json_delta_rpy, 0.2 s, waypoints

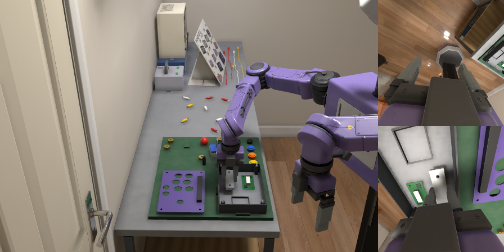R 420 -264 54, 0 0 -100, 93 -36 0, 29. L 439 242 307, 0 0 -100, 0 -100 0, 94. Base. Camera 939 897 982, -27 -83 -49, -95 32 -2

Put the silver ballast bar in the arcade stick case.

{"right": {"position": {"x": -0.1, "y": 0.6, "z": -1.5}, "rotation": {"roll": -0.2, "pitch": 0.0, "yaw": 0.3}, "grip": 0.00}, "left": {"position": {"x": -0.3, "y": 0.3, "z": -0.1}}, "base": {"forward": -0.2, "left": 0.0, "turn_left": 0.0}}
